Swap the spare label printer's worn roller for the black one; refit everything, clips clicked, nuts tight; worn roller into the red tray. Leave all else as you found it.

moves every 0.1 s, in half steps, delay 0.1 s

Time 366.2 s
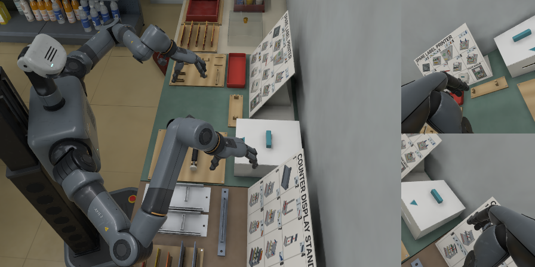C550 R515713401501600500596499526096t517487622i529606624m506607625r482607621e445721338 L480720506500600500404500473096t517513622i529394623m506393625r482393621e401706566

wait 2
Lr501511501
Lr504542495
Lr505563468
Lr504550450
Lr501523457
hold
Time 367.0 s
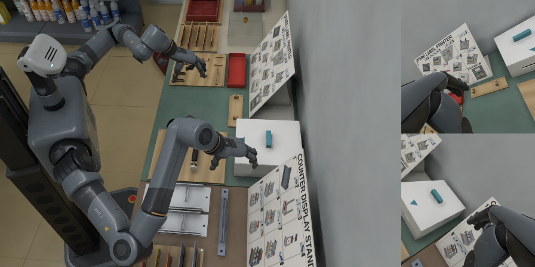C550 R515713401501600500596499526096t517487622i529606624m506607625r482607621e445721338 L480720506500600500404500473096t517513622i529394623m506393625r487459582e401706566

Lr500501493
Lr500499495
R500496500 L500496500
R500490500e500490500 L500490500e500490500
R500480500e498478499 L500480500e500478500
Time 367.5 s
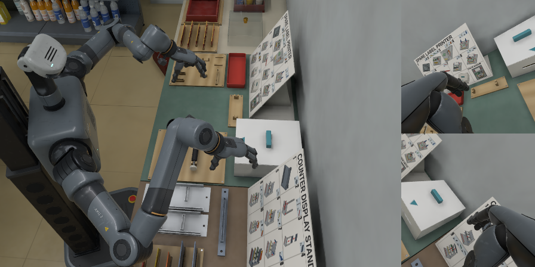C550 R515713401501600501596499526096t517487622i529606624m506607625r482607621e445720338 L480720506500600500404500473096t517513622i529394623m506393625r487460567e401705565

R498468499e498468499 L500468500e500468500
R498460499e500462500 L498460499e500462500
R500452500e503456502 L498452499e501456498
R500448500e503452502 L500448500e503454499
R500450500e502452501 L500448500e501454498
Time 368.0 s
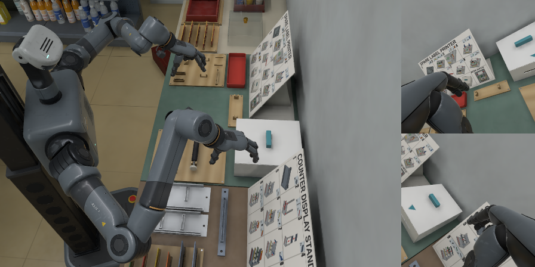C550 R515702400501600501596499526096t517487622i529606624m506607625r482607621e445709339 L480709506500600500404500473096t517513622i529394623m506393625r487460566e402695565

R500452500e500454500 L500452500e500454500
R500454500e500454500 L500456500e499454502
R500456500e500456500 L500458500e499456502
R500458500e500456500 L500456500e500456500
R500456500e500456500 L500456500e500456500
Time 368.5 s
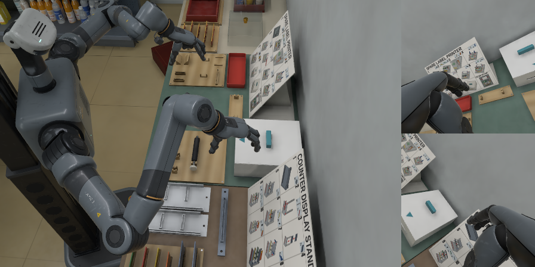C550 R515690400501600500596499526096t517487622i529606624m506607625r482607621e445697339 L480697506500600500404500473096t517513622i529394623m506393625r487460566e402683565

R500454500e500456500 L500456500e500456500
R500454500e500456500 L497456501e500456500
R499456502e500456500 L497456501e500456500
R497458501e498456499 L500456500e500456500
R498458499e498456499 L500456500e500456500
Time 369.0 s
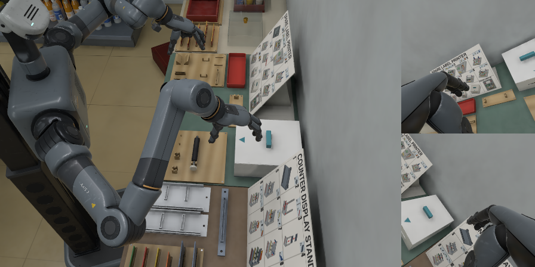C550 R515678401501600500596499526096t517487622i529606624m506607625r482607621e445685339 L480685506500600500404500473096t517513622i529394623m506393625r487460566e402671565

R500456500e500456500 L500456500e500456500
R500454500e502456501 L500456500e500456500
R500456500e500458500 L500456500e500456500
R500458500e500458500 L500458500e500458500
R500460500e498460499 L500460500e500458500
